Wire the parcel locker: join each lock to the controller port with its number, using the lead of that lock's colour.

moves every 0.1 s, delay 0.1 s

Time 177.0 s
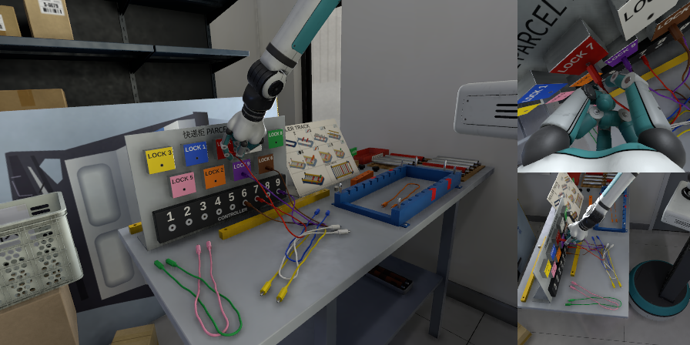C515 R478540437462579548549562438024t500516622i516495647m485480576r512485598l485495647e571421377

Rt500511483i492502499l507502499
Rl509503499
Ri492502499l509503498
Rt500511482i495501499
Rt500512481i493502498l506502498
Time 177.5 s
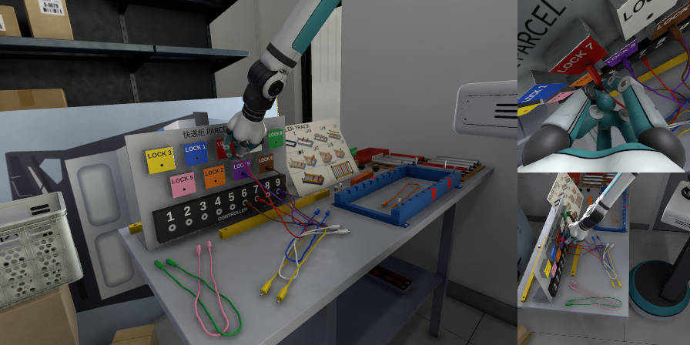C515 R478540437462579548549562438024t500516623i510497646m485480576r512485598l491497647e571421377

Rt500512479i490502497l509502496
Ri488502495l512503494
Rt500511483i486502493l514503491
Ri486502491l515502491
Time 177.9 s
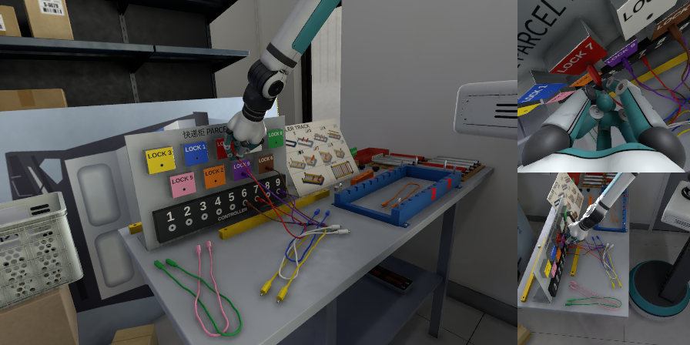C515 R478540437462579548549562438024t500516622i508498647m485480576r512485598l490498648e571421377

Ri488500492l516500491
hold
hold
R500496501
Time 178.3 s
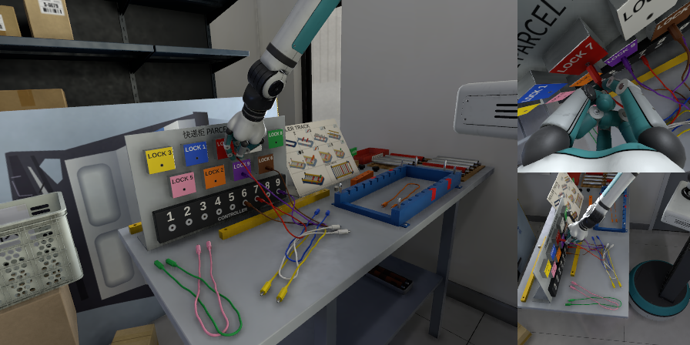C515 R478540437462579548549562438024t500516623i508498647m485480576r512485598l491498647e571421377

R498493503
R497492505
R495491507
R494492508
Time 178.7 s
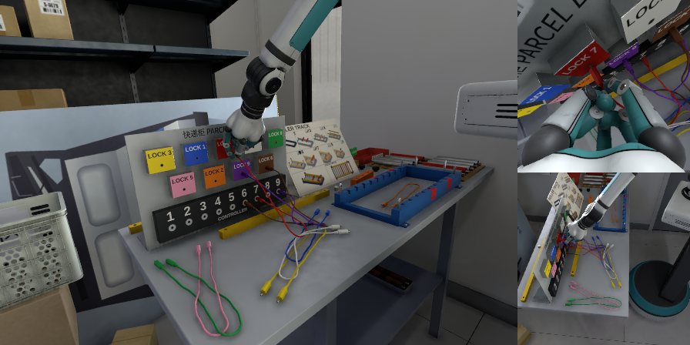C515 R477538438462579548549561438024t500516623i509503646m485480576r512485598l492503646e571421377

R494494509t500511482i495492499l504492498
R494495510t500512481i494488499l506488498
R493496512t500512479i493488499l506488497
R494497511t500512480i492488498l508489496
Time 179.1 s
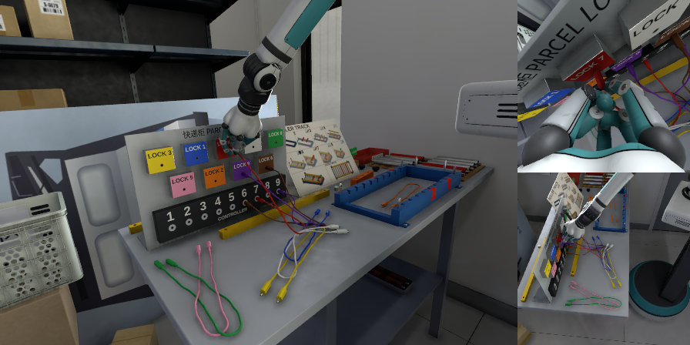C515 R475537440462579548549561438024t500516623i508503645m485480576r512485598l491503645e571422378

R493496513t500511483i492488499l509489497
R493497512i493488500l511490498
hold
hold
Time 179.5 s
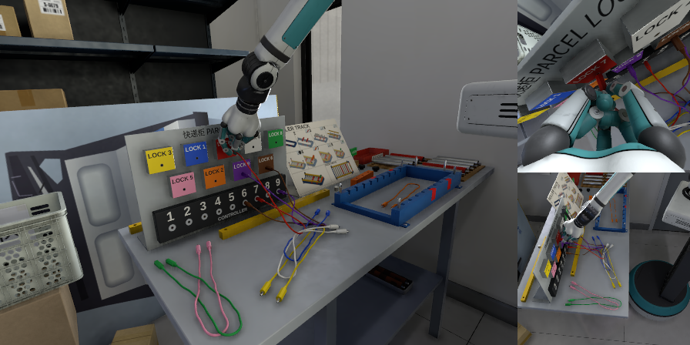C515 R475536441463579548549561438024t500516623i508508644m485480576r512485598l490507644e570422378

hold
R495499513
R494499515
R493499515502500502500
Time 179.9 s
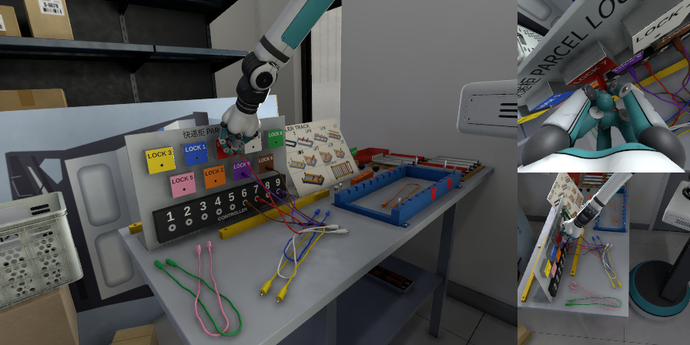C515 R474536441463580548550561438024t500516622i508509645m485480576r512485598l491509645e570423379

R493498513503500503500
hold
hold
hold
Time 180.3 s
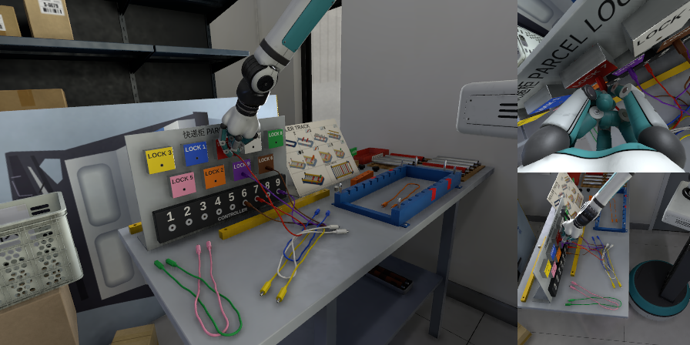C515 R474537442462578549549562439024t500516623i508511644m485480576r512485598l491511644e570423379

R493495513503500503500
R493495514504500503500
R496496509501500501500
R499498503498500499500
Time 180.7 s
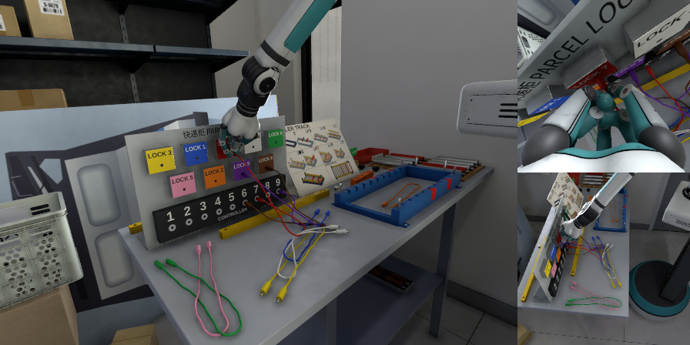C515 R474537442461577550548564440024t500516622i508512644m485480576r512485598l490512644e570424379

R502499501498500500500
R503499499
R504499498
R505500497t500512480i496490498l507490498
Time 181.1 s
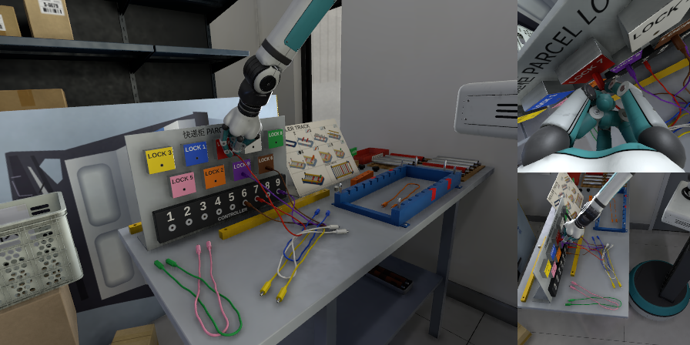C515 R475538441462579548549561438024t500516623i508502647m485480576r512485598l490502647e570422378

R506502495t500512480i496488498l510489496
R506503494t500511483i496488497l513491493
R505501496i492493495l515494492
Ri489501493l516502490
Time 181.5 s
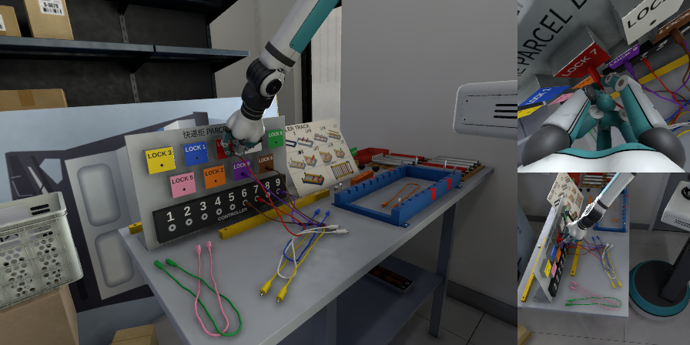C515 R477539438461579548549562438024t500516622i510490648m485480576r512485598l492490647e571421377

Rt500511482i486507492l516510489
hold
Rt500508489i503498500l495497500
Rt500512480i506495500l494492500
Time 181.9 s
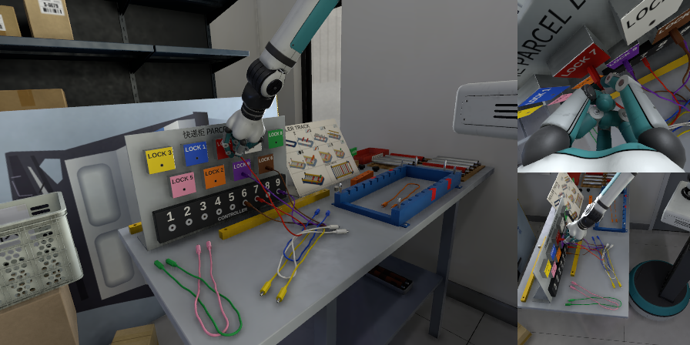C515 R477539439461579548549562438024t500516623i509492647m485480576r512485598l492494647e571421377

Rt500511483i507493500l495488500
Ri505496501l494488500
Rt500511483i500500501l498498501
Rt500511482i497503500l501504501
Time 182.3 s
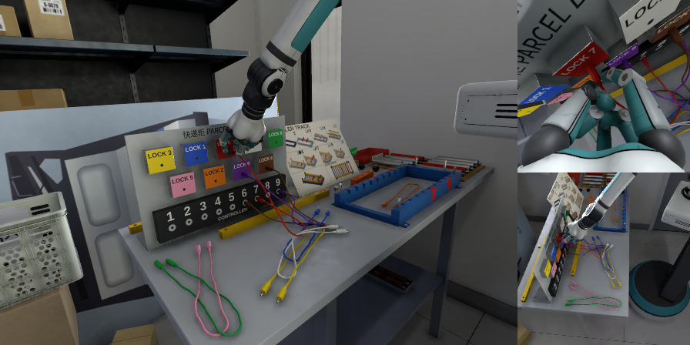C515 R477539438461579548549562438024t500516623i516486647m485480576r512485599l486482647e571421377

R501499499t500512481i498506500l501510501
Rt500512480i500506500l500509500
Rt500512478i501505499l499507499
Rt500512479i501503499l499504499
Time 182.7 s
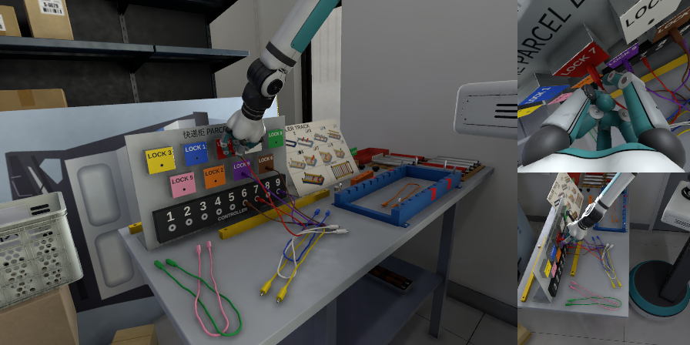C515 R477539438461579548549562438024t500516623i514492648m485480576r512485598l486492648e571421377

Rt500511483
Rt500511483i501501500l499501500
Ri501501500
R502497498
R507488490t500512480
R510478481t500512479
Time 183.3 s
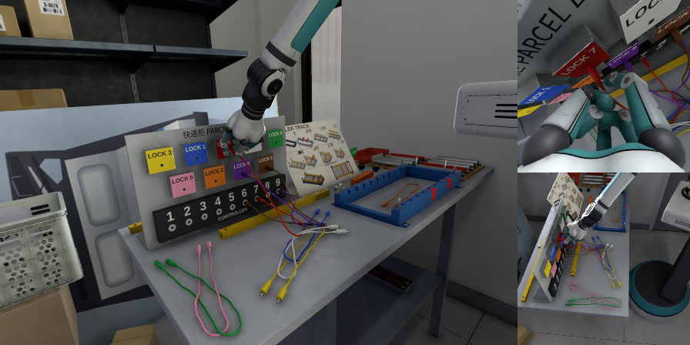C515 R478538438461579548549562438024t500516623i515495647m485480576r512485598l485495647e572419376

R505476472501501500500
R495481466501502500500t500511483
R484495460501503500500
R476510456502504500500
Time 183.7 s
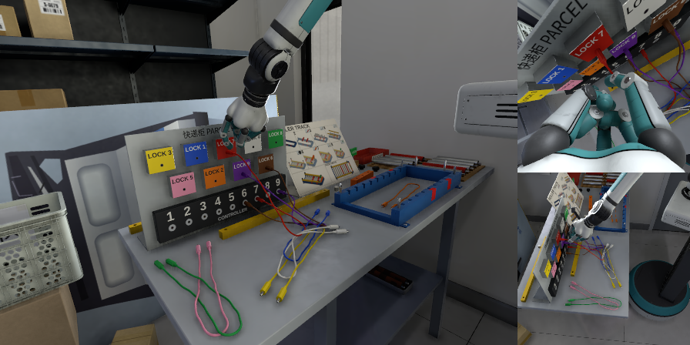C515 R479530427462578550548563438024t500516622i515495647m485480576r512485598l485495647e575413370

R473524454503506500500t500511482
R474533456503508500500t500512480
R479542463504511500500t500512479
R483549471505512501500
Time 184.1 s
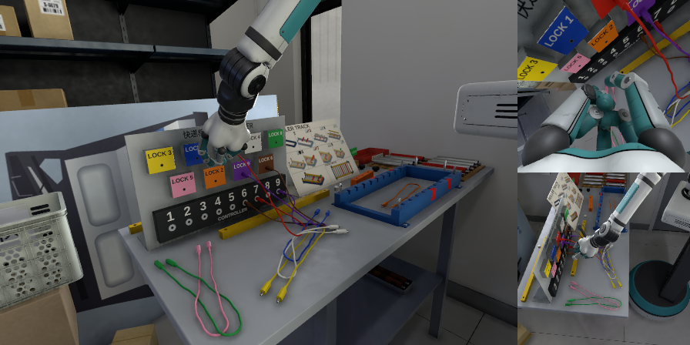C515 R468540407467576556542565437024t500516623i515495647m485480576r512485598l485495647e564423360

R487555478506512502500t500511483
R491557484506512503500
R494555490505511504500
R495550495505509505500t500511482
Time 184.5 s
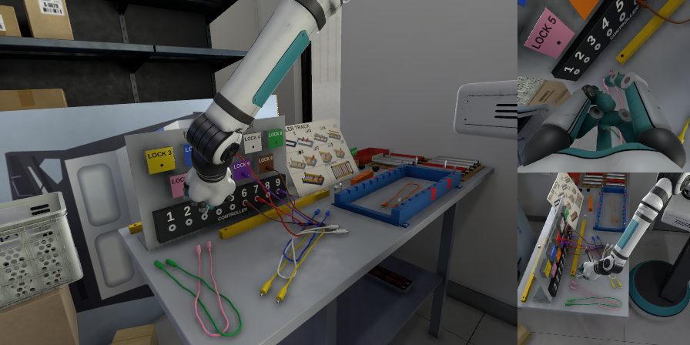C515 R462564397477570567528571435024t500516623i515495647m485480576r512485598l485495647e551449352

R497540500503506504500t500512480
R499528503502504503500t500512479
R500513503
R501504500t500511483
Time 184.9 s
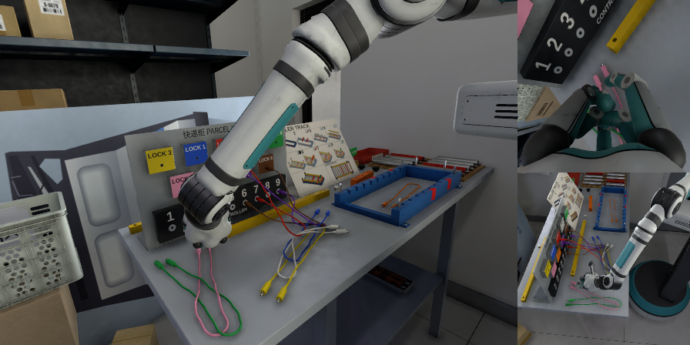C515 R460582397481566573517575437024t500516622i515495647m485480576r512485598l485495647e547471350

hold
hold
R501498500t500511482
Rt500512480
R501498501t500512479
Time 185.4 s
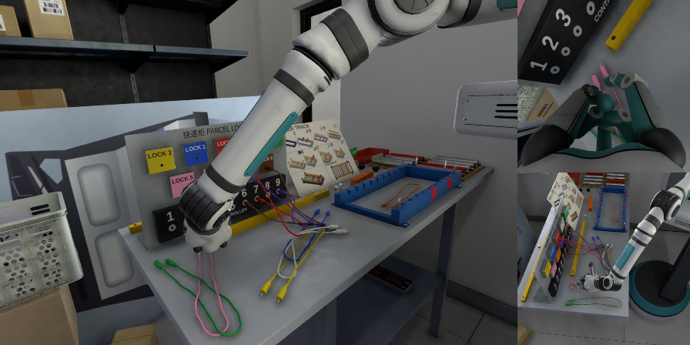C515 R460583397481565573517576437024t500516623i515495647m485480576r512485598l485495647e547472350

hold
Rt500511483
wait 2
R499506511t500511482
R497514522t500512480
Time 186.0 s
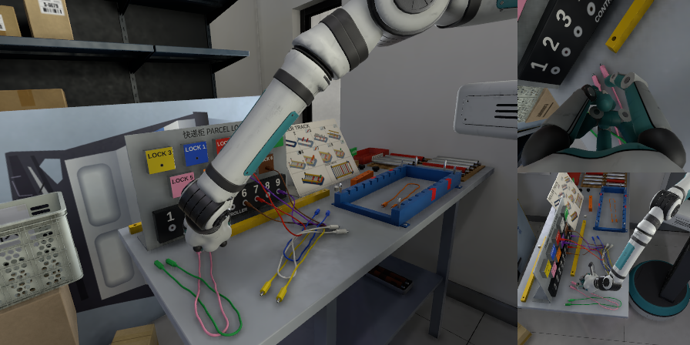C515 R460583397481565573517576437024t500516623i515495647m485480576r512485598l485495647e547472350

R497519525500499500500t500512479
R498519522
R499517514t500511483
R500513507
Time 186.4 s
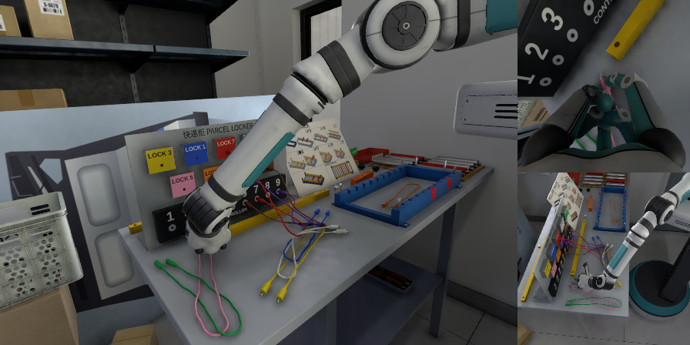C515 R458591407481566573517575437024t500516622i515495647m485480576r512485598l485495647e548483355

R501507502
Rt500511482
Rt500512481
Rt500512480
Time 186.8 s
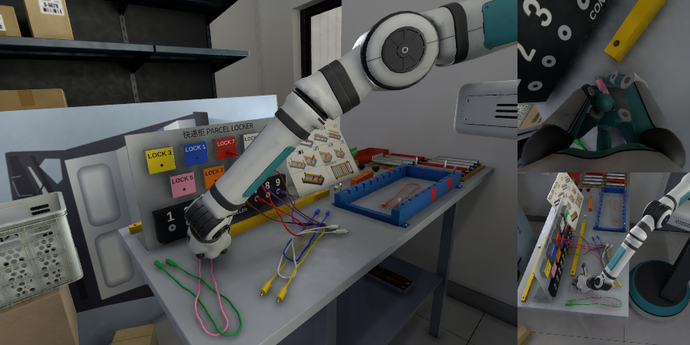C515 R457594409480565573517576437024t500516623i515495647m485480576r512485598l485495647e548488356

hold
Rt500511483
Ri489504496l512504496
Ri487504494l514505494
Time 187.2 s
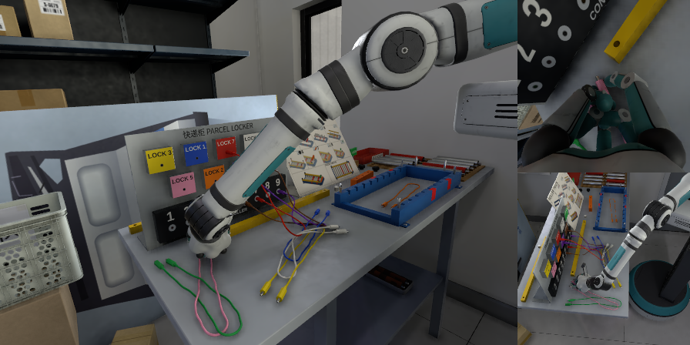C515 R457595409480565573517576437024t500516622i515495647m485480576r512485598l485495647e548488356

Rt500511482i487504494l514505493
Rt500512481i485505491l517506489
Rt500512480
Ri485504491
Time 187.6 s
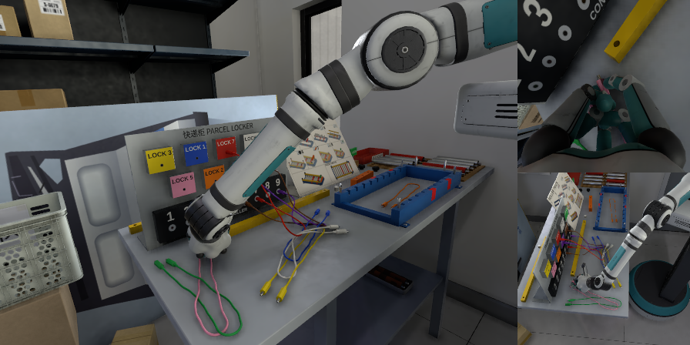C515 R457594409480565573517576437024t500516622i512497646m485480576r512485598l488496647e548488356

Rt500511483l516504490
Ri485502491
hold
hold
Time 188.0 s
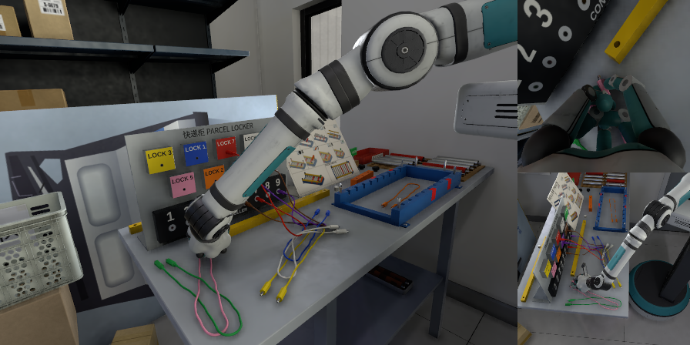C515 R457594409480565573517576437024t500516622i512498646m485480576r512485598l489497646e548488356

R502488501
R502475503
R502463505500499499500
R504458505
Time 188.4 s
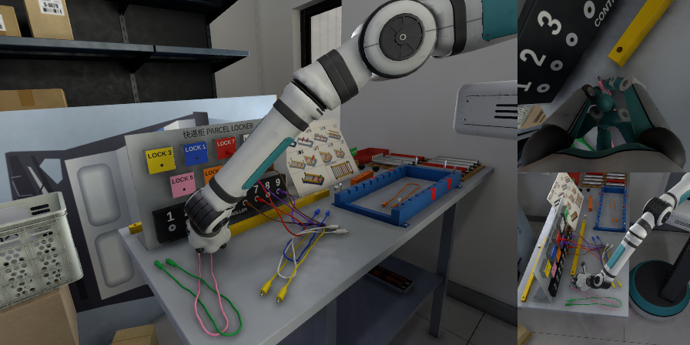C515 R457590410480565573517576437024t500516622i512499646m485480576r512485598l489499646e548482357

R505455504500499498500
R507456503500498498500
R507456503500497498500
R507456503500497498500
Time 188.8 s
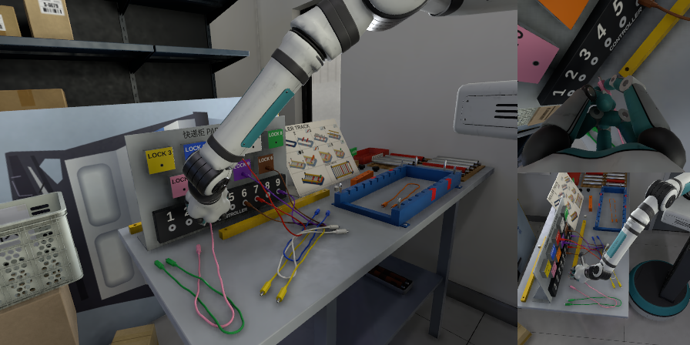C515 R459571412480566572521575437024t500516623i512499646m485480576r512485598l489499646e548462358

R508457503501497498500
R509457502501497498500
R511457502501497498500
R514458504500496498500
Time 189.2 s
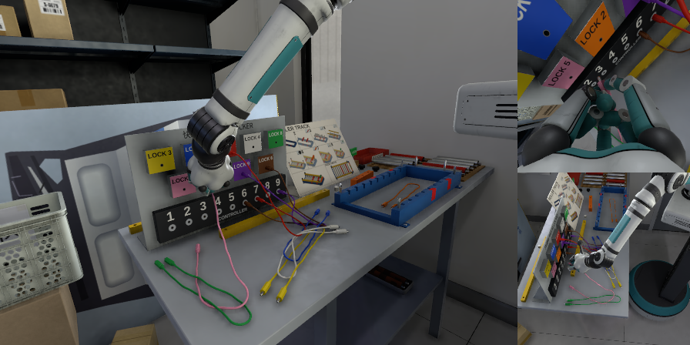C515 R461552413478566572526575439024t500516622i512499646m485480576r512485598l489499646e553444359

R519462506500497498500
R524466508501497497500
R531477511500498495500
R538489513499499493500
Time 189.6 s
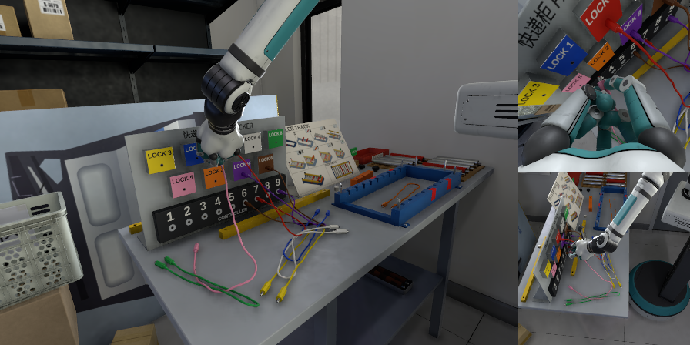C515 R471534417476566571533574442024t500516623i512499646m485480576r512485598l489499646e563424361

R540498514499499492500
R540503514499499492500
R540509513499499491500
R538514513499499491500
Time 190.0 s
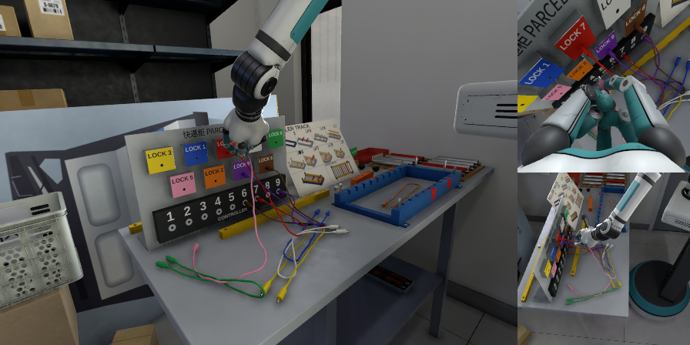C515 R486534423482569570542570442024t500516622i512499646m485480576r512485598l489499646e568419363

R533521512498499491500
R526529509497498491500
R517536507497497492500
R507538506498497493500
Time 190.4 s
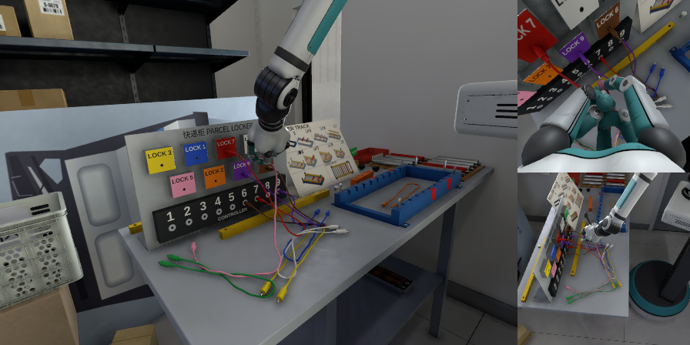C515 R500544429490573568552562441024t500516623i512499646m485480576r512485598l489499646e569419368

R497538503499496495500
R487536499499494496500
R478529492499492498500
R471522487500492500500
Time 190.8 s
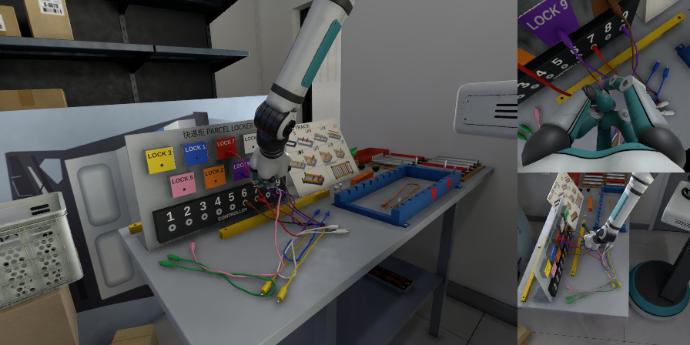C515 R499561430492575565562555444024t500516622i512499646m485480576r512485598l489499646e561432371

R470521490500493501500
R472523498500494502500
R479525512501497502500
R485525522501499502500
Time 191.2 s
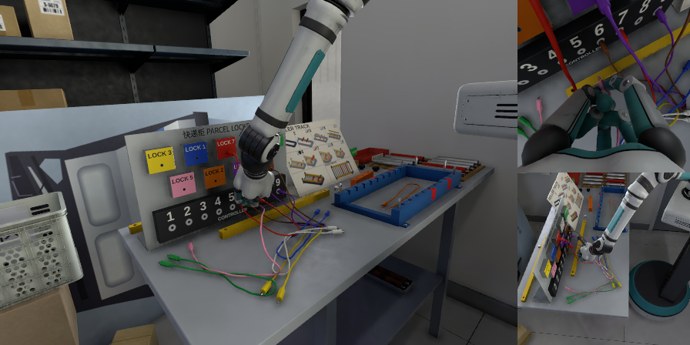C515 R484574427485575564567556451024t500516622i512499646m485480576r512485598l489499646e554448371

R488520524501500502500
R490513519501500502500
R495505510
R499500503
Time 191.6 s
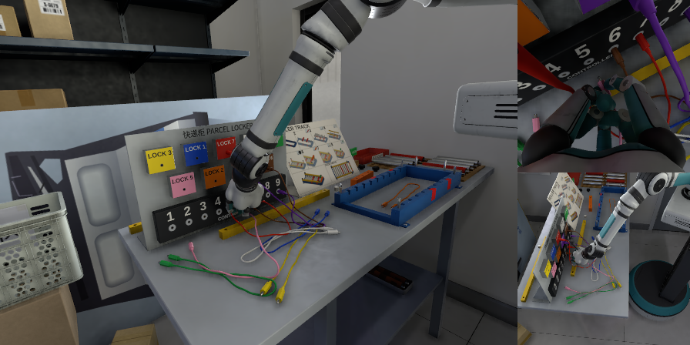C515 R478582437484574565566557451024t500516623i512499646m485480576r512485598l489499646e553458375

hold
hold
hold
hold
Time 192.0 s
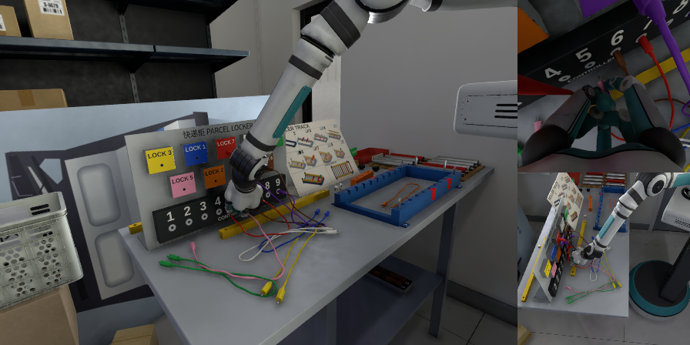C515 R478582437483574565566558451024t500516622i512499646m485480576r512485598l489499646e553458375

hold
R501499498
hold
hold
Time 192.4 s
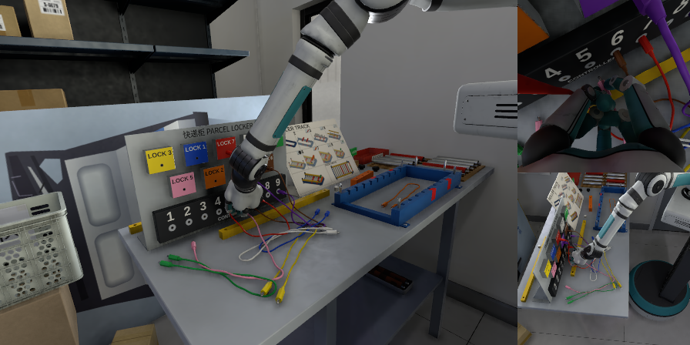C515 R478582437483574565566558451024t500516623i512499646m485480576r512485598l489499646e553458375

hold
hold
R498499503
R494499507
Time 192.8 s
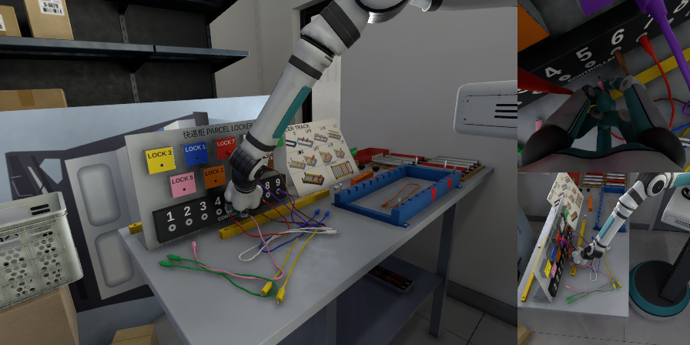C515 R477582437483574565565558451024t500516623i512499646m485480576r512485598l489499646e553459375

R492499509
R493498509
R495499506500500500500
R497499504
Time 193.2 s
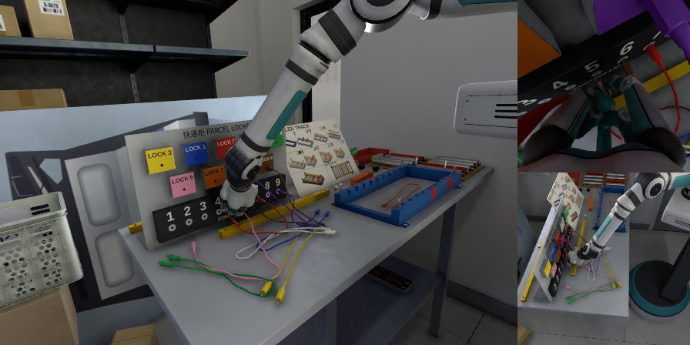C515 R474582441483574565565558451024t500516622i512499646m485480576r512485598l489499646e552462377

R499498503
R499498503
hold
hold
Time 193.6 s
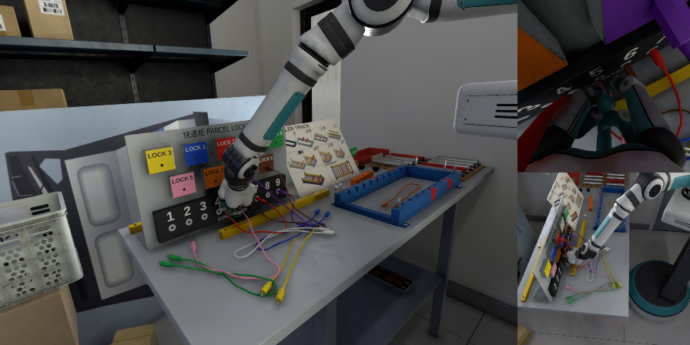C515 R473582442483574565565558451024t500516623i512500645m485480576r512485598l489500645e552464377

hold
R502499499
R504499497
hold
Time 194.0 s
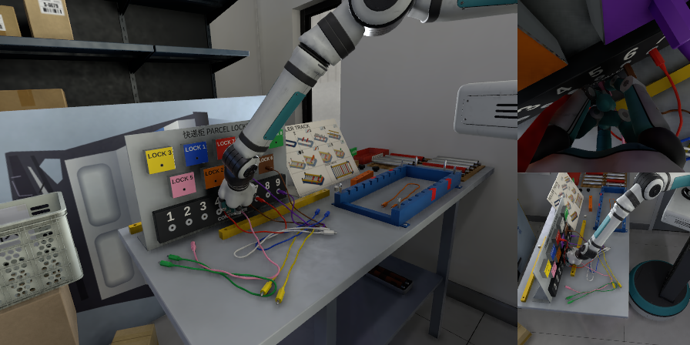C515 R473582442483574565565558451024t500516622i512500645m485480576r512485598l489500646e553463377

R502498498
R501498500
R500498501
R500498502
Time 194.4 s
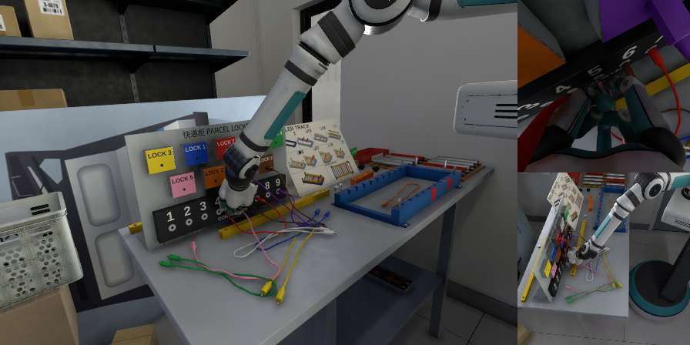C515 R473582442483574565565558451024t500516623i512500645m485480576r512485598l489500646e552463377

R500498502
R500498501
hold
hold
R499499500
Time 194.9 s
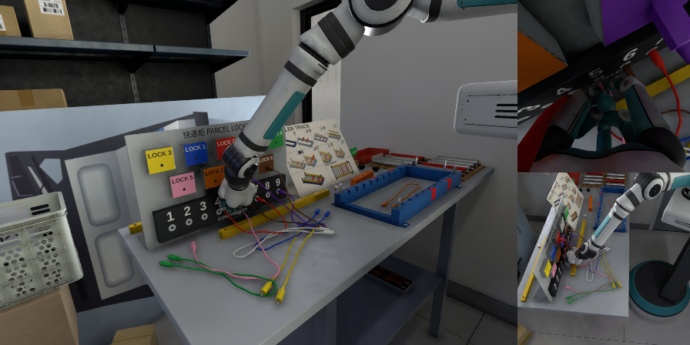C515 R473582442483574565565558451024t500516622i512500645m485480576r512485598l489500645e553463377

R497499501
R497498501
R498497502
R501496503
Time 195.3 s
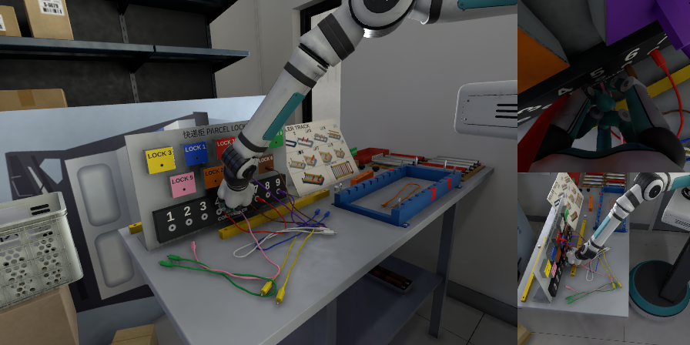C515 R472582442483574565565558451024t500516623i512502645m485480576r512485598l489501645e552464377

R503496504
R503498504
R501499504
R499498503
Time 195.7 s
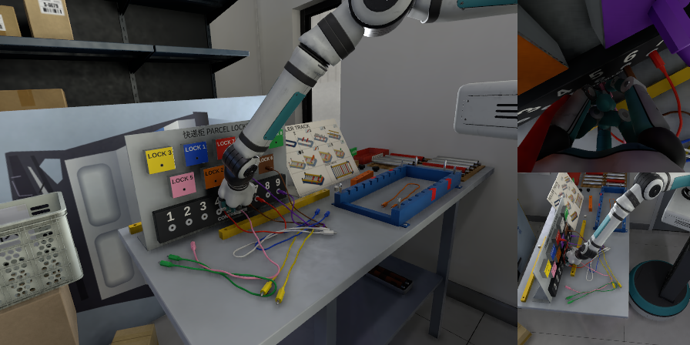C515 R473582443483574565565558452024t500516623i511502645m485480576r512485598l489503645e553464378

R498498502
R497499501
R498501501
R499501502
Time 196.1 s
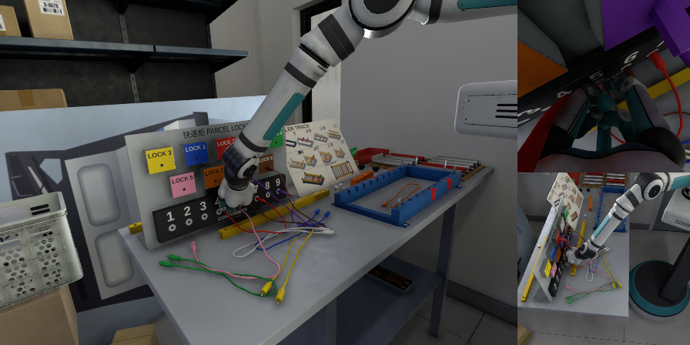C515 R472582443483574565565558451024t500516622i512502645m485480576r512485598l489503645e553464378

hold
R500498502
R500497502
hold
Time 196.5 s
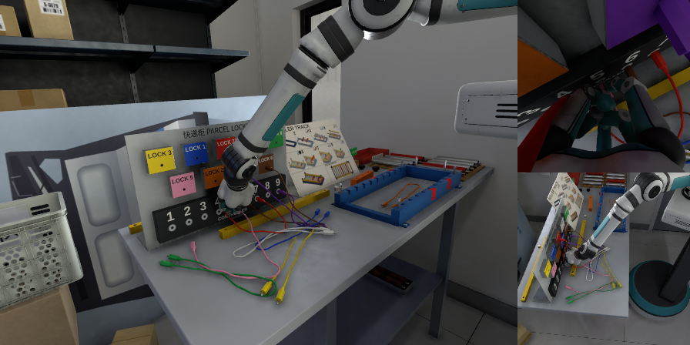C515 R472582443483574565565558451024t500516623i512503644m485480576r512485598l489503645e552465378

hold
R499496502
R499495502
hold
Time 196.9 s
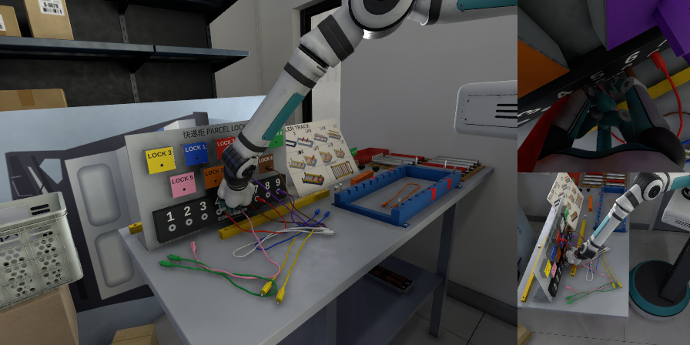C515 R472582443483574565565558451024t500516622i512502644m485480576r512485598l489503645e553465378

hold
R499499502
R499501502
R499501502
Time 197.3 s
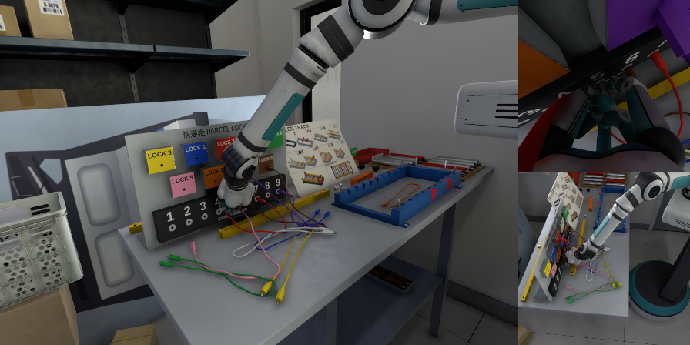C515 R472582443483574565565558451024t500516623i512503644m485480576r512485598l489503645e552465378

hold
R500498502
R500497502
hold
